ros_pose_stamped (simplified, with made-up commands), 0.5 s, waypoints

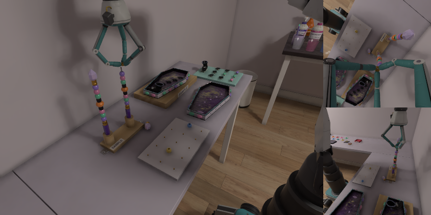R 590 36 246, -1 0 -100, 100 7 -1, 9, tips 0 -10 166, 10 6 167, -10 6 167. Camera 167 430 492, 47 -67 -57, -83 -56 -3
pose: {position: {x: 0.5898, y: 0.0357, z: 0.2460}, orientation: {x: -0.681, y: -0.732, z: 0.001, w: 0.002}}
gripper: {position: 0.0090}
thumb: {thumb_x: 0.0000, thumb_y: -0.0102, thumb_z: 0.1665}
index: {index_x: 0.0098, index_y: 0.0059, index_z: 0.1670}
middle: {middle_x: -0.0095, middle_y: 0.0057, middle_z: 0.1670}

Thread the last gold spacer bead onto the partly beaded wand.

pose: {position: {x: 0.6017, y: 0.0360, z: 0.2604}, orientation: {x: -0.681, y: -0.732, z: 0.001, w: 0.000}}
gripper: {position: 0.0000}
thumb: {thumb_x: 0.0000, thumb_y: -0.0066, thumb_z: 0.1648}
index: {index_x: 0.0037, index_y: 0.0020, index_z: 0.1630}
middle: {middle_x: -0.0037, middle_y: 0.0042, middle_z: 0.1640}
